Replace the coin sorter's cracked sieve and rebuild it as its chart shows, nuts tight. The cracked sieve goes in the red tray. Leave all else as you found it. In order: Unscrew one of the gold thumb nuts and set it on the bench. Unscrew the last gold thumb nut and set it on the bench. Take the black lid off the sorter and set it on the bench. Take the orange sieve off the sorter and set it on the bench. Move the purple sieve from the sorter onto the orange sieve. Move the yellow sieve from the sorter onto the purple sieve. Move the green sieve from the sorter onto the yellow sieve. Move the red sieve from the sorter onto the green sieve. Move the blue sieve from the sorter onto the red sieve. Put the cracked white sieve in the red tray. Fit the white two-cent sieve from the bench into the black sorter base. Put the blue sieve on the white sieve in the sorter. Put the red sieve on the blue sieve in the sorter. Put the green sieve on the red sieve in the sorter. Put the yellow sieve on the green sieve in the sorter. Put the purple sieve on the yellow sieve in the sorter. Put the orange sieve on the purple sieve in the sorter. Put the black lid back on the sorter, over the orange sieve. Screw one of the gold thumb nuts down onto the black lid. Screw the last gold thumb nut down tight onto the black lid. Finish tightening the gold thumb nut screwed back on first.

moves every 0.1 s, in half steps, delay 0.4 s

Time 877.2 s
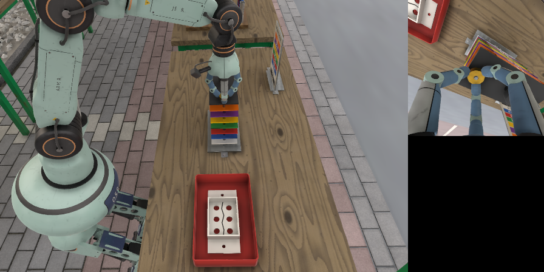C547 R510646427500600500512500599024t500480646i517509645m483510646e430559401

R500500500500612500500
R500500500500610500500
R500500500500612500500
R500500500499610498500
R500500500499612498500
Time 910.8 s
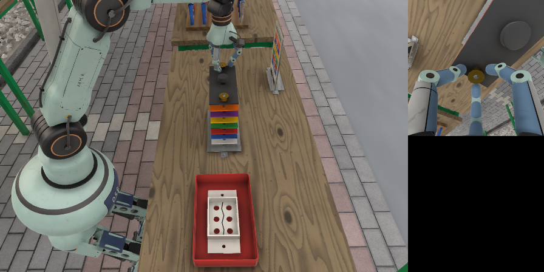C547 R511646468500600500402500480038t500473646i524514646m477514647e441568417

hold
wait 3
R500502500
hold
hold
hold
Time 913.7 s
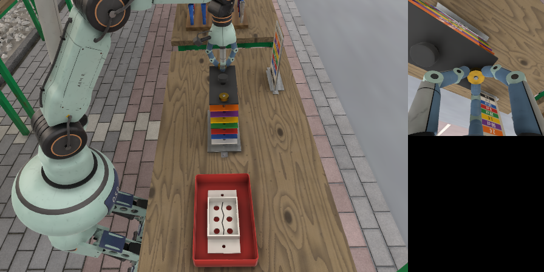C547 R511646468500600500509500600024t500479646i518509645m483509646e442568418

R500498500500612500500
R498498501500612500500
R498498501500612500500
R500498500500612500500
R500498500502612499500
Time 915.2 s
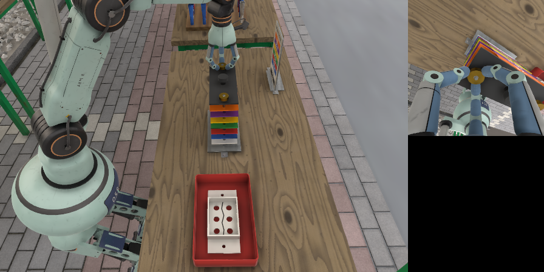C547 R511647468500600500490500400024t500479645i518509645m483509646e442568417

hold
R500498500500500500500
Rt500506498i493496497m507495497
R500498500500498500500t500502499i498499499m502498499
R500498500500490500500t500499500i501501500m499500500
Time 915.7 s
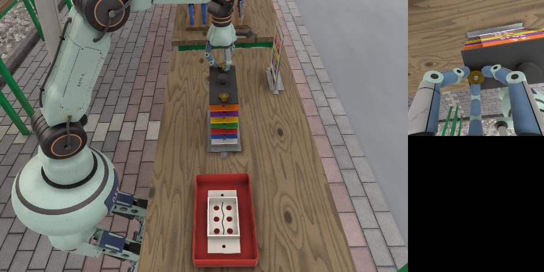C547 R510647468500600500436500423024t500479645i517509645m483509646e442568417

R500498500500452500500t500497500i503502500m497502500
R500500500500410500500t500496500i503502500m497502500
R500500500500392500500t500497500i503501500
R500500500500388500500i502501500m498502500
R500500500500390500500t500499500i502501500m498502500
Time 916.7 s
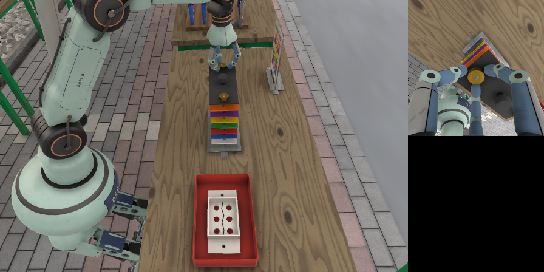C547 R511646468500600500538500408034t500474646i522512646m478512646e441568417

R500500500500390500500
R500500500500388500500
R500500500500388500500
R500502500500388500500
R500500500498388501500
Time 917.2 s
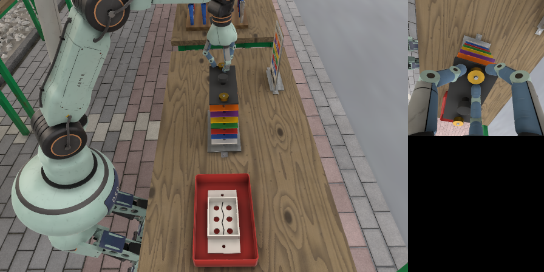C547 R511646468500600500599500487038t500473647i524513647m477514646e442568417

R500500500498388501500
R500500500500386500500
R500500500500388500500
R500500500500390500500
R500500500500386500500
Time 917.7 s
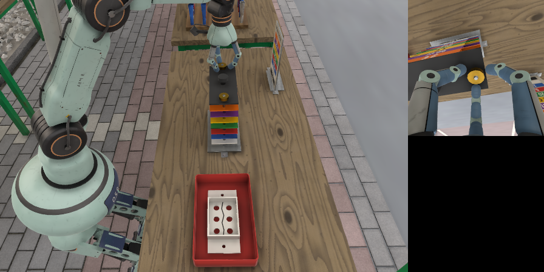C547 R511646468500600500561500580039t500473647i524513647m476514646e442568417

R500500500500388500500
R500500500500390500500
R500500500498388501500
R500500500498388501500
R500500500500388500500
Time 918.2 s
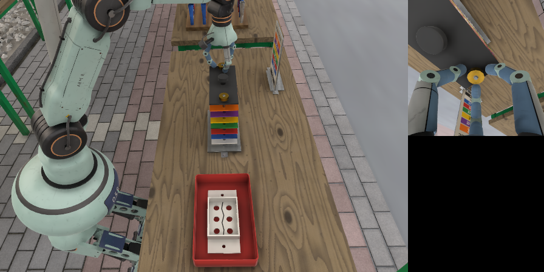C547 R511646468500600500460500592039t500473647i524513647m476514646e441568417

R500500500500390500500
R500500500500388500500
R500500500500396500500
R500500500500436500500
R500500500500478500500
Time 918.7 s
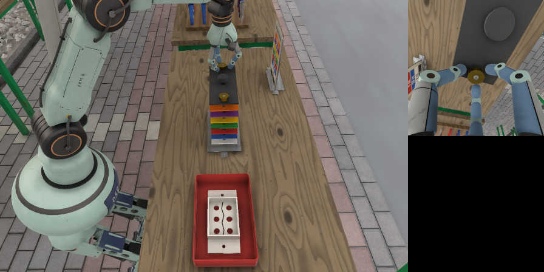C547 R511646468500600500401500511039t500473647i524513647m476514646e442568418

R500500500500496500500
hold
hold
R500500500500502500500t500506500i494497500m504497500
R500500500500504500500t500511500i490495500m510494500
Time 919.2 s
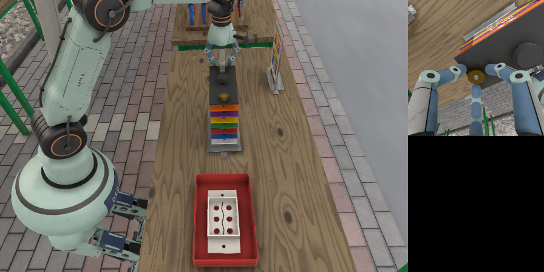C547 R511646468500600500412500452039t500473647i524513647m476514646e442568418

R500500500500504500500t500508500i496498500m507496501
R500500500500504500500t500505498i494496497m505497498
R500500500500504500500t500506496i490494494m508495495
R500500500500512500500t500508496i487493494m510494494
R500500500500550500500t500508496i488493494
R500498500500588500500
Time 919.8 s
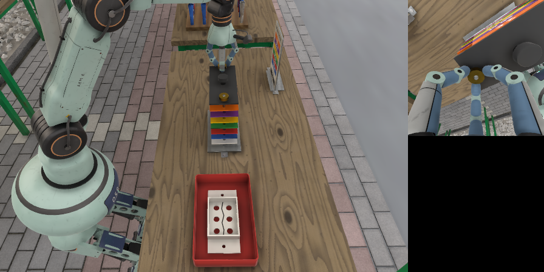C547 R511646468500600500411500454026t500480647i518511648m482511647e442568418

R500498500502606499500t500509496
R500498500502610499500i487493493m511493494
R500498500500612500500t500511495i485492492m512491493
R500498500500612500500i485491492m513491493
R500498500500612500500
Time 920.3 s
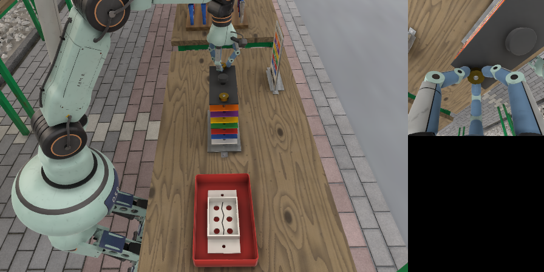C547 R510647468500600500401500489024t500480646i517510646m483511646e442568418

R500498500500610500500
R500498500500610500500
R500498500500610500500
R500498500500612500500
R500498500500614500500
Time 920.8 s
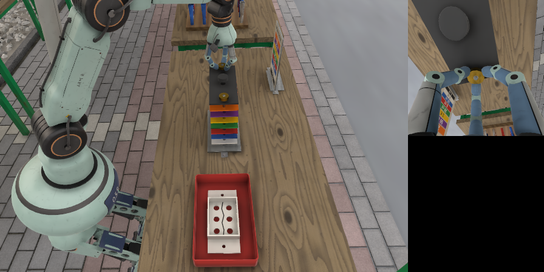C547 R511647468500600500441500581023t500480646i517510646m483510646e442568417

R498498499500612500500
R498498499500612500500i485492492m512490493
R498498501500612500500
R498498501502612499500
R498498501502610499500
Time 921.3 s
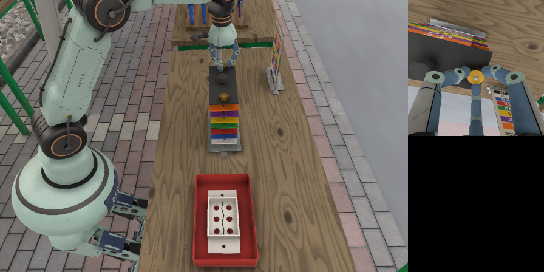C547 R511647468500600500540500592023t500480646i517509646m483510645e442568418

R498498501500612500500
R498498501500610500500i484493493m511488493
R498498501500612500500
R498498501500614500500i483495492
R501500502499606498500
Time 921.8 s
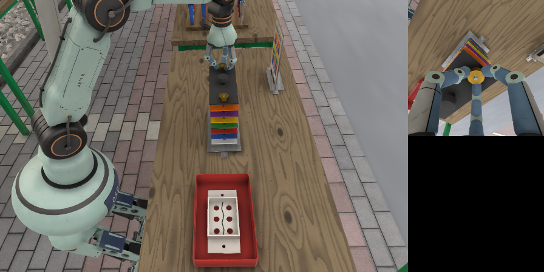C547 R511647468500600500599500511023t500481646i518509646m484511646e442568417

R502500501499582498500i480496491m510491494
R502498501500552500500
R502500499500540500500
R502500499500538500500i480497491
R500500500500498500500
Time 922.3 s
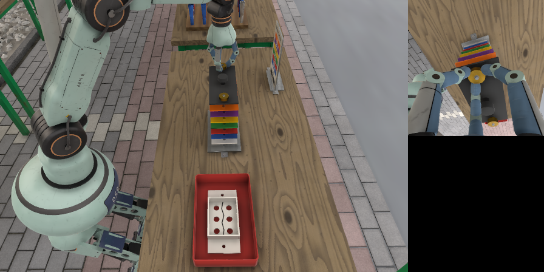C547 R510647468500600500561500421023t500481646i519507646m484509645e441568417

hold
hold
hold
hold
R502500499500500500500t501510496i484494493m511494495
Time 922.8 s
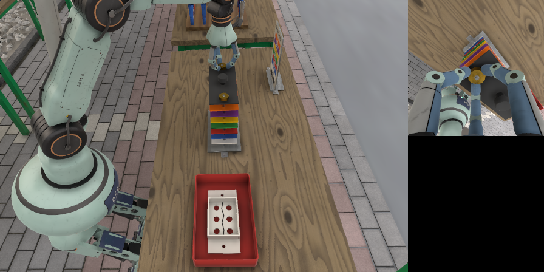C547 R510647468500600500535500406023t500481646i519508646m483508645e442568418

R501500498500492500500t500504498i492499497m505497498
R501500498500458500500t500499500i501500500m499500500
R502500499500422500500t500497500i502501500m498501500
R500500500500404500500t500496500i504502500m497503500
R500500500500402500500t500492500i507504500m495507500
R500500500500402500500
R500500500501400502500i504503500m496504501
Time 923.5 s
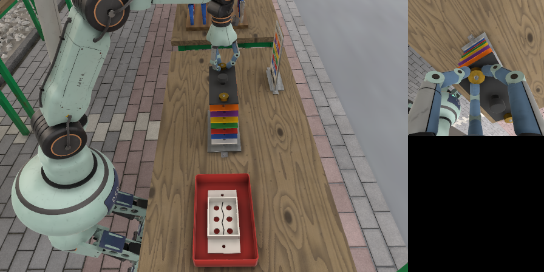C547 R510647468500600500551500414024t500480646i519509647m481507646e442568417

R500500500501400502500i501502500m498502501
R500500500500402500500
R500500500500402500500t500499501
R500500500500408500500
R500500500500444500500
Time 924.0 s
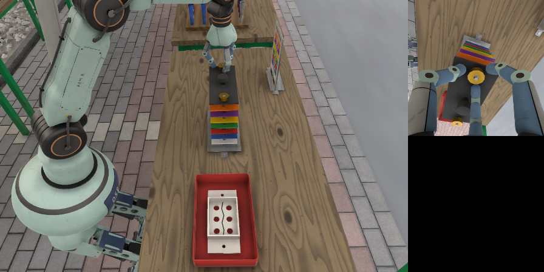C547 R510647468500600500599500488041t500471646i526514647m476513646e441568417

hold
hold
R500500500500500500500
hold
R500500500500504500500t500506500i495498500m504498500
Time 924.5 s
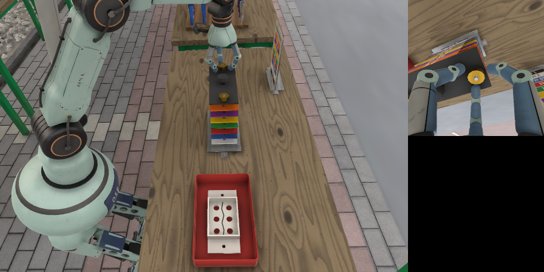C547 R510647468500600501578500563043t500470647i526515647m475514647e441568417

R500502500498530501500
R500502500498552501500t500506500i496497500m505498500
R501502502499538498500t500506500i496497500m505498500
Rt500506500i496497500m504498500
R500500500500502500500t500506500i495498500m504497500
Rt500500499i495497500m502498500
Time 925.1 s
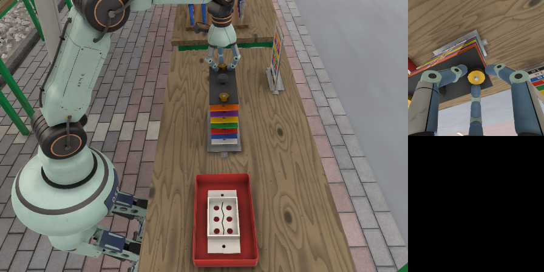C547 R510647468500600500586501552035t500475647i522513647m478513647e442568417

Rt500502499i499500500
Rt500512495i489494494m512493494
Rt500521491i479488487m522488487
hold
Rt500519490i479487487m522488487
R500500500500502500500t500521489i476486484m524486485
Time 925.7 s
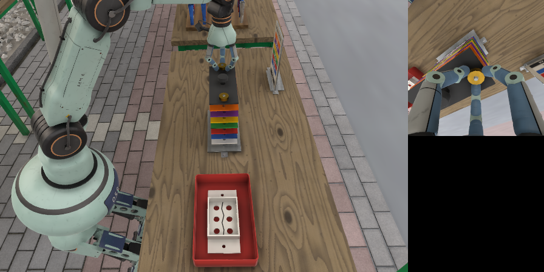C547 R510647468500600500591500542025t500480647i517510647m482510647e442568418

R500500500500512500500t500523488i474484482m526485483
R502498501500522500500t500522489i475485483m525486484
R502498501500526500500t500518491i478487487m521488488
R501498502502526499500t500521489i475487484m522486486
R501500502502526499500t500524487i471487481m523484483
R501500502499528498500t500525486i470487480m524482482
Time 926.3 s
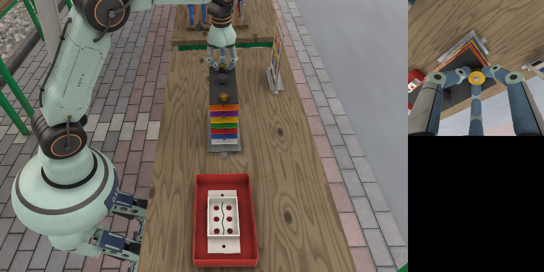C547 R510647468500600499593500536022t500482647i517509646m484510646e442568418

R501498502499528498500m523480482
R502498501500528500500i470489481
R502498499500526500500t500518491i476494488m517482488
R502498499500526500500t500519490i475495487m517480487
R502498499500528500500t500522488i472495484m519477484
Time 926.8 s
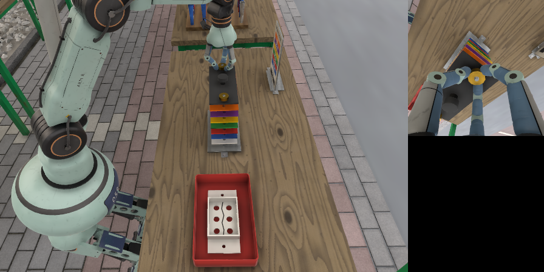C547 R510647468500600500599500513021t500482646i518506646m485513646e442568417

R502498499502528499500t500524487i469495482m521475482
R501498498501528498500m521474482
R501498498499526498500i469497482m520473481
R501498498500520500500i468497482
R501498498500514500500
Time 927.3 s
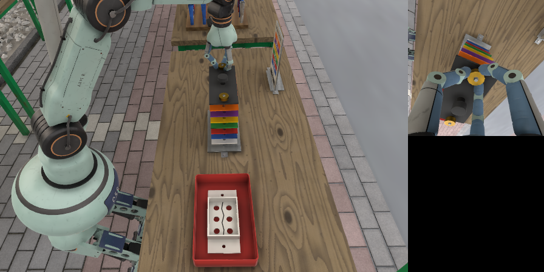C547 R510647469500600500599500488021t500482646i518503645m486514646e442568418

R499498498500510500500t501524487i468498482m520472481
R499498498500508500500
R501498496500510500500
R501498496500512500500t501523487i468499482m520471480
R501498496500518500500
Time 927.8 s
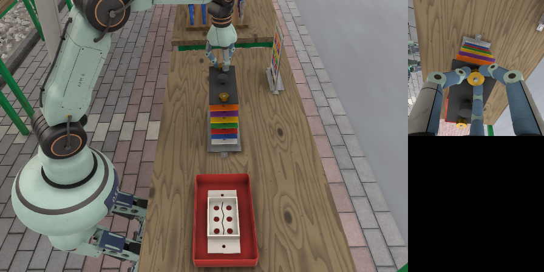C547 R511647469500600500595500470021t500482646i517505645m485513646e442568418

R501498496500522500500
R499498496500520500500t501523487i468500482m520471480
R499498496500514500500
R499498496500510500500t501523487i467501482m520471480
R499498496500510500500
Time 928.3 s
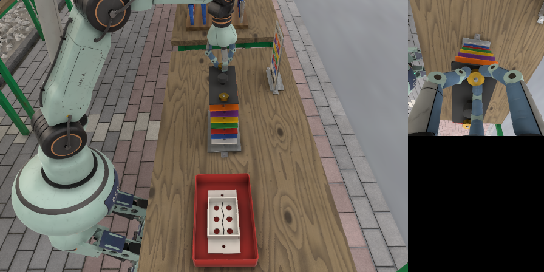C547 R511647469500600500591500460021t500482646i517505645m484512646e442568418

R501498496500512500500
R501498496500512500500
R499498496499510498500t501523487i467501482
R499498496499510498500
R498498494500510500500t501523488i470498483m526477480
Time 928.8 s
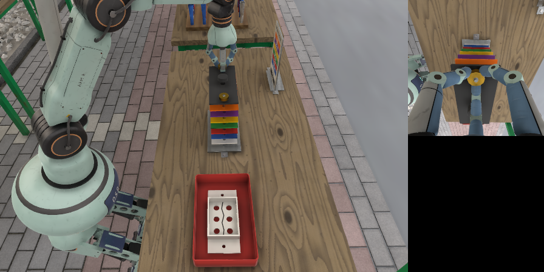C547 R511647469500600500586500450021t500482646i516506645m482510646e442568418

R498498492500510500500i473494483m529482480
R498498492500510500500
R498498492500512500500i474492484m530484481
R498498492500518500500
R498498492500524500500i473491483m531484480
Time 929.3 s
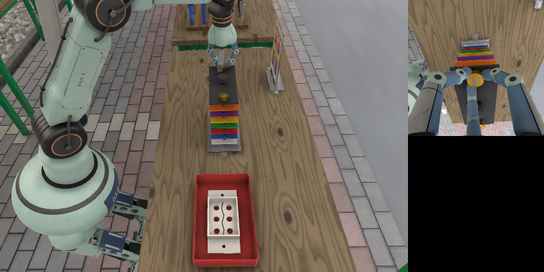C547 R511647469500600500582500443022t500483646i512512645m477504646e442568418

R498498492500520500500
R498498494498514501500
R498498494498512501500
R498498494500512500500t500522488m530483480
R498498494500510500500
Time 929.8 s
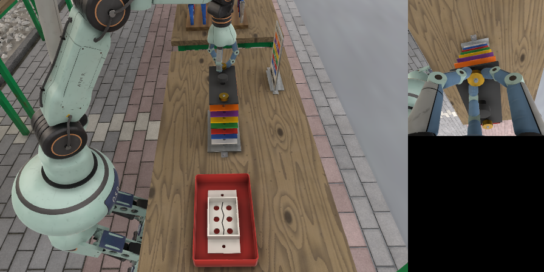C547 R511647469501600500573500432022t500483646i514510646m479507646e442568418

R498498494501512502500
R500498494501518502500t500521488m531482478
R500498494500524500500
R498498494500528500500
R501498496500528500500
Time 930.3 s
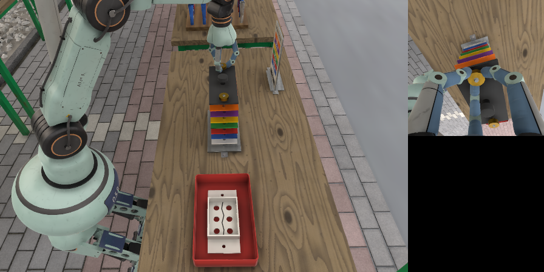C547 R511647469500600500566500425022t500483646i516509646m480509646e442568418

R501498496500522500500
R501498496500514500500i467498482m527478480
R501498496498512501500t500520489m527477479
R501498496498512501500
R501498496500510500500i466500482m526476480
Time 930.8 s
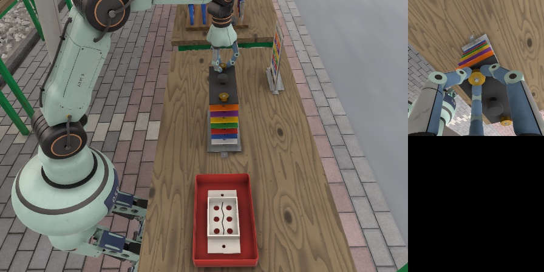C547 R510647469500600500549500413022t500483646i518506646m483512646e442568418

R501498496500510500500
R501498496500512500500i465502481m526476479
R501498496500512500500m529476476
R502498493500512500500t500518490i464501480m532483476
R502498493500512500500t500517491i463500480m532486478
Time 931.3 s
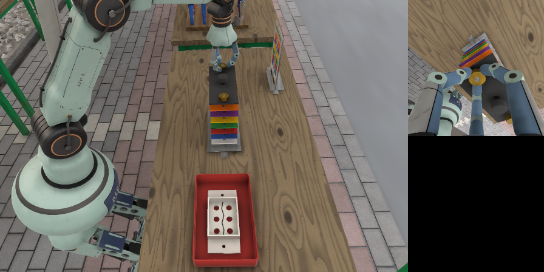C547 R510647469500600500542500409022t500483646i519505646m482512646e442568418

R499500498500498500500i463500480m531487480
Rm530488481
hold
hold
Rt500515492m530489481
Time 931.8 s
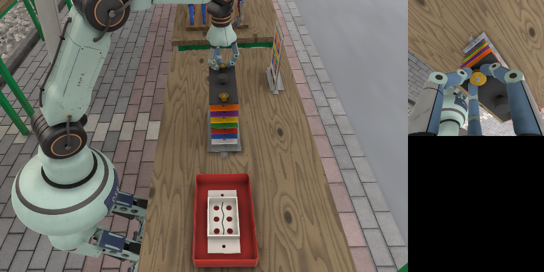C547 R510647469500600500535500406020t500485646i519506646m481504645e442568418

R501500496500500500500t500511494i471496485m523491487
R501498496500492500500t500504498i490498496m509497496
R501498498498482501500t500499500i501501500m499500500
R501496498498476501500t500497500i502502500m497502500
R501494498500476500500t500496500i504503500m496503500
R501480498500484500500t500487500i508507500m492509500
R500468500501492502500t500486500i505506500m494510501
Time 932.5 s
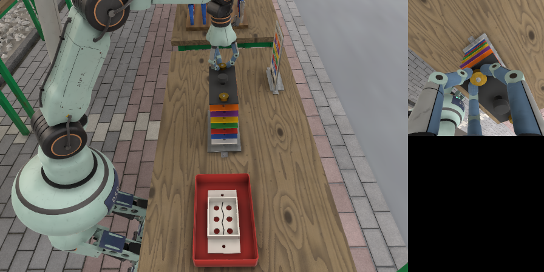C547 R510647469500600500540500408021t500485646i519506646m481505645e441568418

R498462501501482502500t500491500i502505500m498507501
R499460498500464500500t500498500
R500460492500438500500
R499462484500416500500m501500500
R500464473500402500500
